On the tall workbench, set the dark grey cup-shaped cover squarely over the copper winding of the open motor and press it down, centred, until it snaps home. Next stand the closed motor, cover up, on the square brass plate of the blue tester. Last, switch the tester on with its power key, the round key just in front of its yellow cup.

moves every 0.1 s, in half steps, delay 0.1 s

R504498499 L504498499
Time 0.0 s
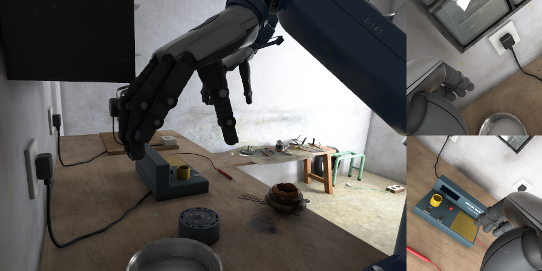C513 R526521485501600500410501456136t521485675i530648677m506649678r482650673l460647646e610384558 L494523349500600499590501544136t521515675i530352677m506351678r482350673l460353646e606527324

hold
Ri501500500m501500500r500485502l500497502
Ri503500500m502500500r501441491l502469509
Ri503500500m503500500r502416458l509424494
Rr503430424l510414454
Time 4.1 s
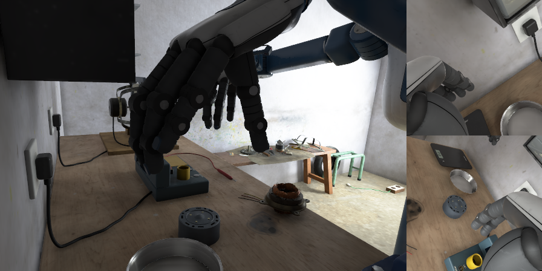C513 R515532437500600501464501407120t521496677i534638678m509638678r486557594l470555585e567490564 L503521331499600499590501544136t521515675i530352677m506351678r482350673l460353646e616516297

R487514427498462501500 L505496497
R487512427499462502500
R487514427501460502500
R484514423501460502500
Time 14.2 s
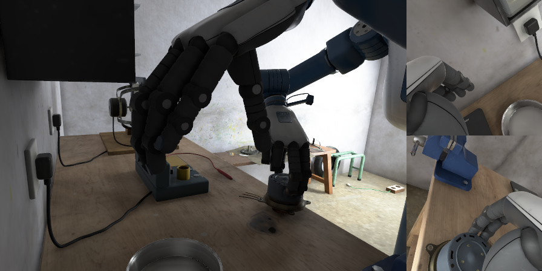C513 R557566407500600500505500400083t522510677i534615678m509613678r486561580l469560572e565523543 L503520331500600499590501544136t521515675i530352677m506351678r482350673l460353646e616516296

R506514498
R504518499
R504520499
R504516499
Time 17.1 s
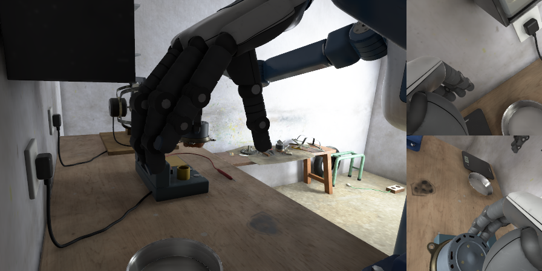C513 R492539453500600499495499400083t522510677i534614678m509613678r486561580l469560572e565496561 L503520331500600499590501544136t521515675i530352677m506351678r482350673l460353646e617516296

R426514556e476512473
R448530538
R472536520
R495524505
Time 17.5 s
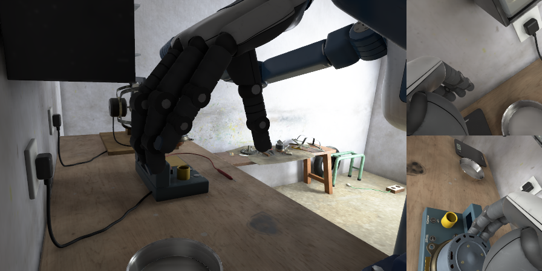C513 R476543465501600499494499400083t521509677i534614678m509613678r486561580l469560572e563497557 L503521331500600499590501544136t521515675i530352677m506351678r482350673l460353646e617516296

hold
hold
hold
hold
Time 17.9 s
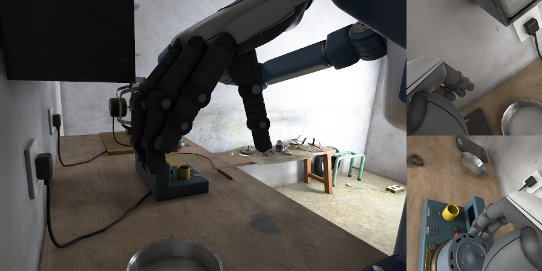C513 R475547465500600500494500400083t521510677i534614678m509613678r486561580l469560572e563499557 L503520331500600499590501544136t521515675i530352677m506351678r482350673l460353646e617516296

hold
R499510496
R497528497
R499536496502500501500
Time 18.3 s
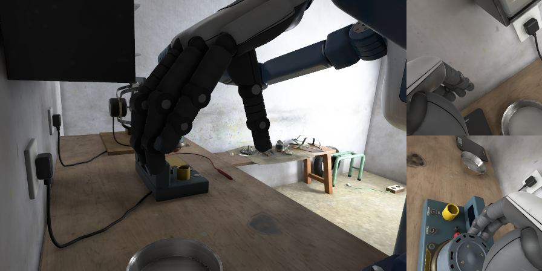C513 R475550465500600500494500400083t521510677i534614678m509613678r486561580l469560572e563500556 L503520331500600499590501544136t521515675i530352677m506351678r482350673l460353646e617516296

R499528498
R501518498
R504510499
R506500498
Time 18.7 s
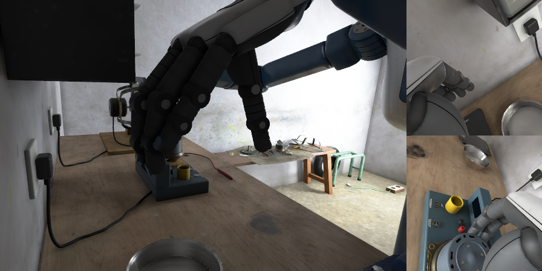C513 R474557465499600501494501400083t521510677i534614678m509613678r486561580l469560572e563503555 L503520331500600499590501544136t521515675i530352677m506351678r482350673l460353646e617516296

hold
hold
hold
R504498499t502526498i499487499m500487497
R504496499t500505500i500498500m500498500
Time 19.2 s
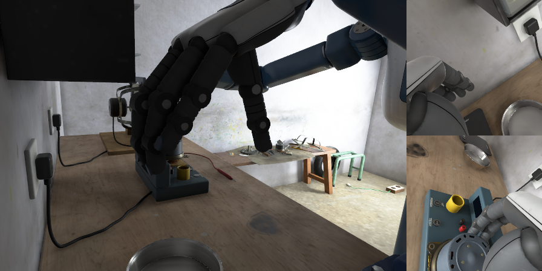C513 R474557465499600501494500400086t521507677i534615678m509614678r486561580l469560572e563503555 L503520331500600499590501544136t521515675i530352677m506351678r482350673l460353646e617516296

Rt500499500i500501500m500501500
hold
Ri500501500m500501500
Rt500501500i500501500m500501500
R503496503t500497500i500504500m500504500
R503492505t500493500i499511500m500512500r500498506l500499502
R503462505t500490500i499513500m500517500r500498505l501497507
R508430498t500495500m500511500r500496506l501498505
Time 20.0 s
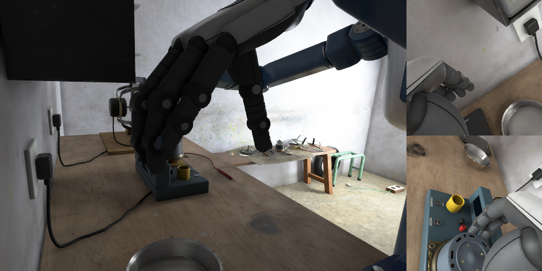C513 R474556466499600501494501400100t521502677i534624678m509623678r486559583l469559573e563502556 L503520331500600499590501544136t521515675i530352677m506351678r482350673l460353646e617516296

R525424475t500500499i500504500r500498507l501498507
R547444449t500503500r500499506l501499506
R561472426t500503500m500499500r500501505e491502490
R569490414t500503500r500500503
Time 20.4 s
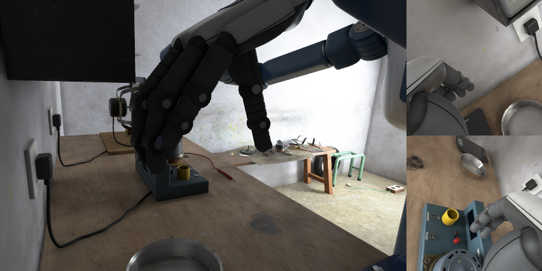C513 R480544459499600501493501400109t521500676i534630678m509631678r486557591l470556582e562499556 L503520331500600499590501544136t521515675i530352677m506351678r482350673l460353646e617516296

R572500411r500500503l500500502
R571500414498500499500
R561500426
R549500444
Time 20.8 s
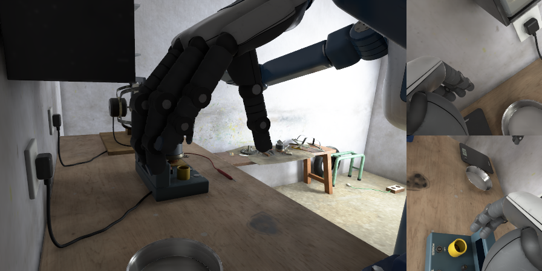C513 R492544443499600502493502400106t521503676i534630678m509630678r486557594l470556585e561501554 L503521331500600499590500544136t521515675i530352677m506351678r482350673l460353646e617516296

R529498468
hold
hold
hold
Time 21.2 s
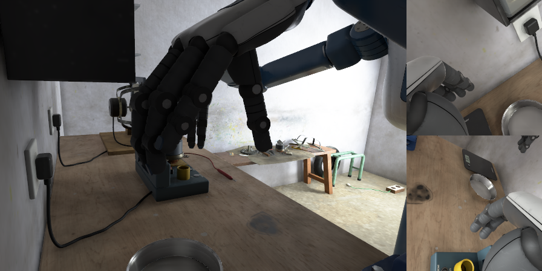C513 R499544436499600501493501400106t521503676i534630678m509630678r486557594l469556585e560503552 L503520331500600499590501544136t521515675i530352677m506351678r482350673l460353646e616516296

hold
hold
Rt523513502i501513498m500505500r500500501
Rt561544494i502538488m500521500r500497520l501498508
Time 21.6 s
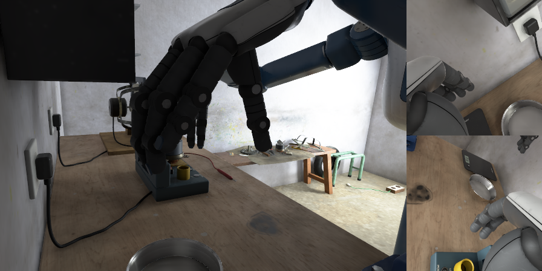C513 R499544436499600501493501400106t521503676i534630678m509630678r486557594l469556585e561503552 L503520331500600499590501544136t521515675i530352677m506351678r482350673l460353646e617516296

Rt578581470i503554476m499556491r495533566l495511542
Rt553605444i503552468m498568479r489606568l481559562
Rt496604435i502533474m497554474r489648517l468606533
Rt481563457i501517484m498524483r494612477l478599496
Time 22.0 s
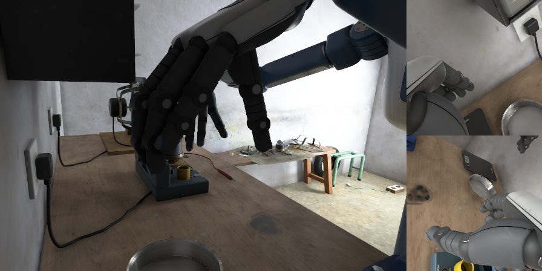C513 R499544436500600501493501400072t609600636i537692650m507696665r478625672l456587644e561503552 L503520331500600499590501544136t521515675i530352677m506351678r482350673l460353646e617516296

Rt479526483m499513488r500535482l492547485
Rt494501501i495487513m500496503r501501499l500514490
Rt494482513i487446537m499444526r502469519l501492506
Rt485462519i487399540m500375509r506401514l509451517
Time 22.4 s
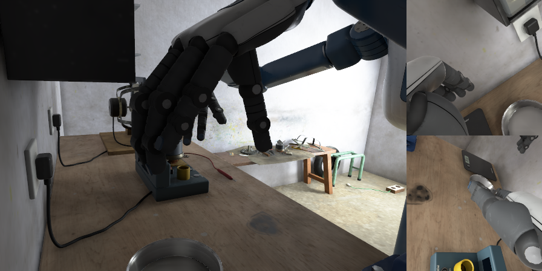C513 R499544436499600501493501400036t585643608i535693649m506708655r476695649l442664631e561503552 L503520331500600499590501544136t521515675i530352677m506351678r482350673l460353646e617516296

Rt468444513i494386520m502368456r509368466l522401493
Rt454438494i499427502m504416429r508400430l523406451
Rt466459491m503473448r504462436l508446443
Rt480476494i500494498l506488465
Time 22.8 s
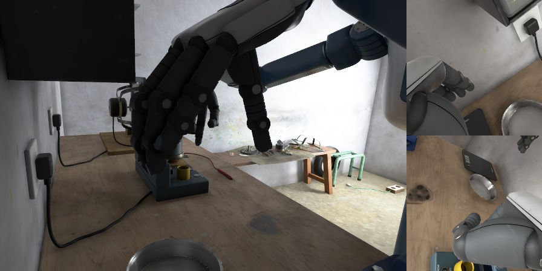C513 R499544436499600501493501400000t551588623i525578680m508566625r485561623l461566625e561503552 L503520331500600499590501544136t521515675i530352677m506351678r482350673l460353646e617516296

Rt490494496i500498500m500499495r500500492l504501488
R503502497t497498497l502501494
R501520498t498499498l502501496
R500546500t497499497
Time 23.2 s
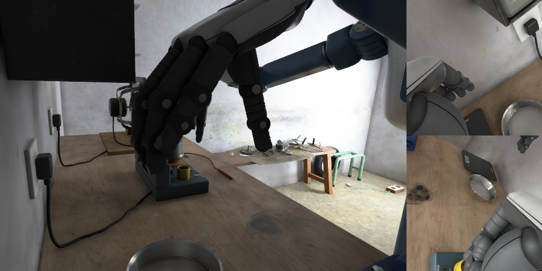C513 R499544436499600501493501400000t533564617i525568677m509562606r485557594l468555587e561503552 L503520331500600499590501544136t521515675i530352677m506351678r482350673l460353646e617516296

R500568500i500499500
R500578500
R502572499i500499500
R502558499
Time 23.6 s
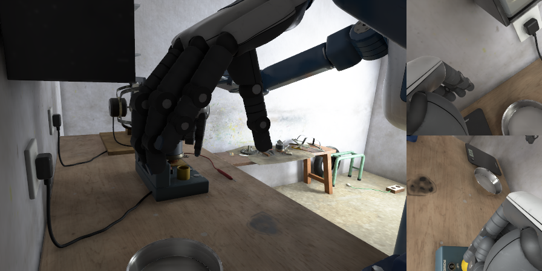C513 R498559436500600501494501400000t530563614i524568677m509562606r485557594l469555585e563509552 L503520331500600499590501544136t521515675i530352677m506351678r482350673l460353646e617516296

R504540499
R502528499i500501500
R502520499
R504514499
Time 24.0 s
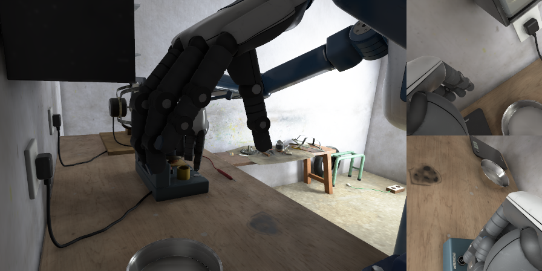C513 R498568436500600501494501400000t530563614i525566676m509562606r485557594l469555585e564512551 L503520331500600499590501544136t521515675i530352677m506351678r482350673l460353646e617516296

R504506499
R502496499
R502474499i499502501
R504450499
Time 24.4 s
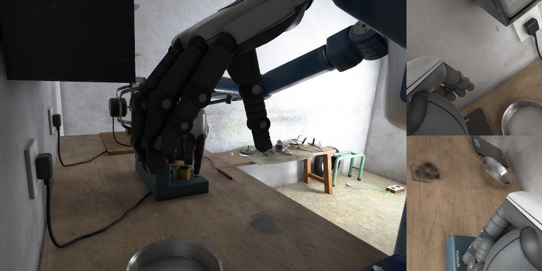C513 R498570436500600501493501400000t530562614i525565676m509562606r485557594l469555585e564512551 L503520331500600499590501544136t521515675i530352677m506351678r482350673l460353646e617516296

R504426499
R504410501i500501500
R509400502e481468499
R513400503e482466501
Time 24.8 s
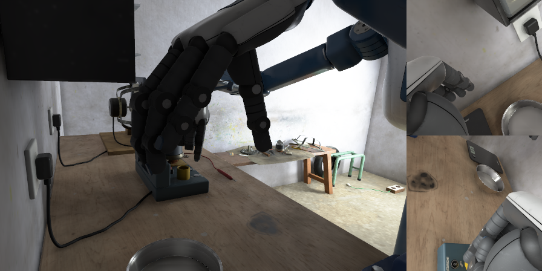C513 R498554436499600501493500400000t530563614i525567676m509562606r485557594l469555585e562505553 L503520331500600499590501544136t521515675i530352677m506351678r482350673l460353646e617516296

R516400506i500499500
R518402508i500500501
R520408507
R518422506
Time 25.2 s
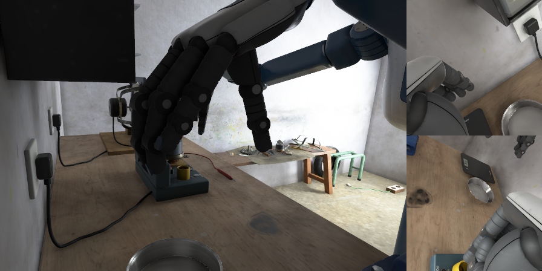C513 R501534437499600501493501400000t530563614i525567677m509562606r485557594l469555585e560498555 L503520331500600499590501544136t521515675i530352677m506351678r482350673l460353646e616516296

R511452503
hold
hold
hold
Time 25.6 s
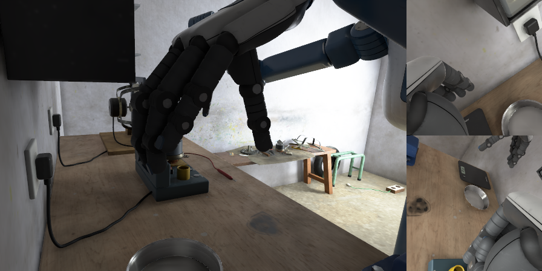C513 R502526438499600501493501400000t530563614i525566676m509562606r485557594l469555585e559496555 L503520331500600499590501544136t521515675i530352677m506351678r482350673l460353646e616516296

hold
hold
R499526496
R494558491
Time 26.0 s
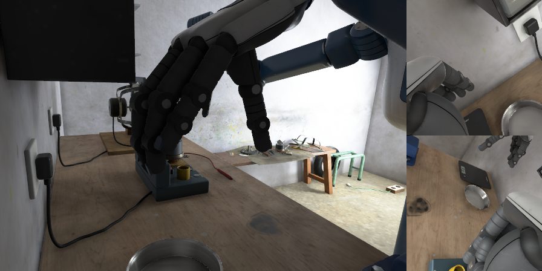C513 R502526438499600501493501400000t530563614i525566676m509562606r485557594l469555585e559496555 L503520331500600499590501544136t521515675i530352677m506351678r482350673l460353646e616516296

R489590488
R484602488
R487610489
R489608490
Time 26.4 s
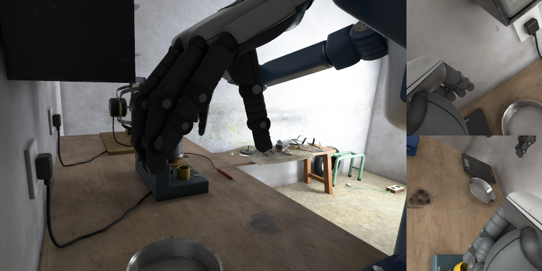C513 R499545436500600501494501400000t530563614i525566676m509562605r485557594l469555585e561505552 L503521331500600499590501544136t521515675i530352677m506351678r482350673l460353646e616516296

R495598495
R499584496
R501562498
R504544499
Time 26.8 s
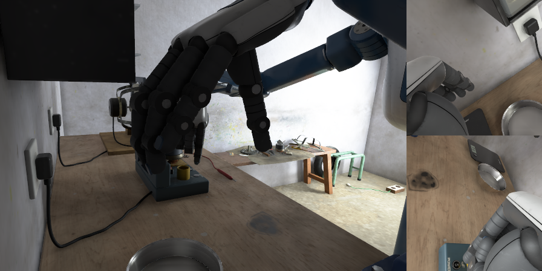C513 R498565435500600501494501400000t530563614i525566676m509562605r485557594l469555585e563511550 L503520331500600499590501544136t521515675i530352677m506351678r482350673l460353646e616516296

R502528499
R504520499
R504508499
Ri499503501
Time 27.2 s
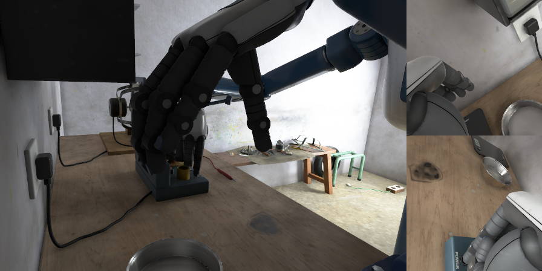C513 R498570435500600501493501400000t530563614i525565676m509562605r485557594l469555585e564513550 L503520331500600499590501544136t521515675i530352677m506351678r482350673l460353646e616516296

hold
Ri499504501
R502500501
R502478499i499505502
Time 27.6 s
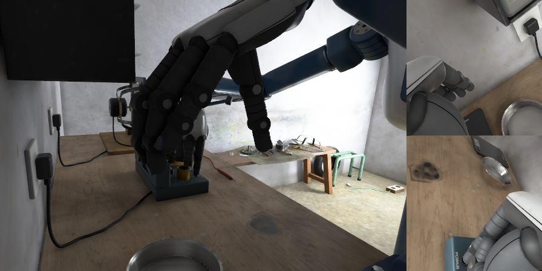C513 R498570435499600501493500400000t530563614i525566676m509562605r485557594l469555585e564513550 L503520331500600499590501544136t521515675i530352677m506351678r482350673l460353646e616516296

R504450499
R504420499
R507404502i500499500
R509396502e482464503
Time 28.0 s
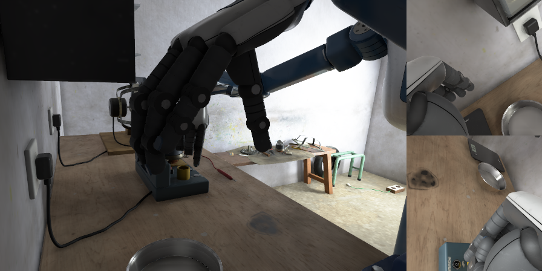C513 R498557435499600501493501400000t530563614i524571678m509562605r485557594l469555585e562508552 L503520331500600499590501544136t521515675i530352677m506351678r482350673l460353646e616516296

R513398503
R516400506i500499500
R518402508
R518410508
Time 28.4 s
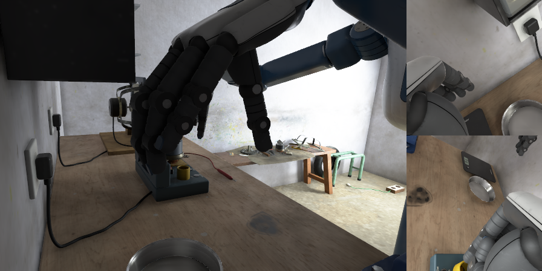C513 R500537436499600501493500400000t530563614i524567677m509562605r485557594l469555585e560500554 L503520331500600499590501544136t521515675i530352677m506351678r482350673l460353646e616516296

R516422506
R511452503
hold
hold
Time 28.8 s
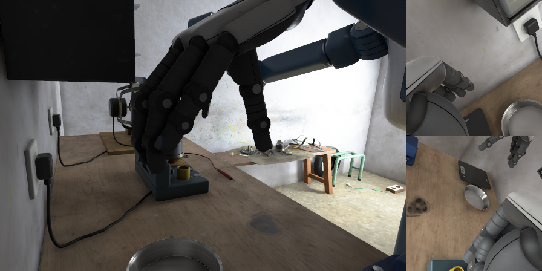C513 R502526437499600501493501400000t530563614i524568677m509562605r485557594l469555585e559497554 L503520331500600499590501544136t521515675i530352677m506351678r482350673l460353646e616516296

hold
hold
R504496499
Rt500500503i499505501m500500501
Rt499499521i498524506m499501516r500499507l500499501
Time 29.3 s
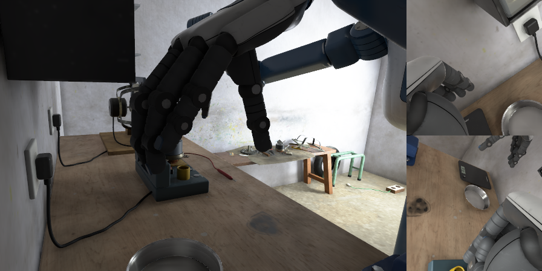C513 R502526437499600501493501400000t530563614i524568677m509562606r485557594l469555585e559497554 L503520331500600499590501544136t521515675i530352677m506351678r482350673l460353646e616516296

Rt496477552i500547506m498515544r499503536l501496520
Rt493438558i505566500m497555565r497541571l498514554
Rt494429538i504548497m498582553r497580569l491560566
Rt496447510m499570525r498579539l490588539
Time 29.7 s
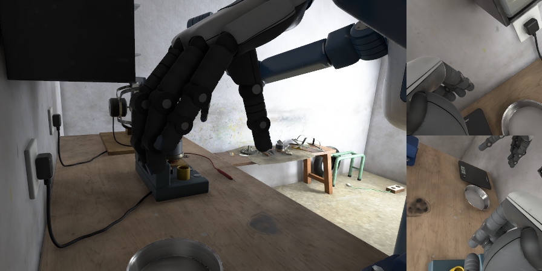C513 R502526437500600501493501400033t526540666i524611683m507578653r484561636l469551611e559497554 L503520331500600499590501544136t521515675i530352677m506351678r482350673l460353646e616516296

Rt498476497i503518495m500530503r500553506l494574505
Ri503511497m500511499r500523497l501531493
Rl502510496
Rl500505498
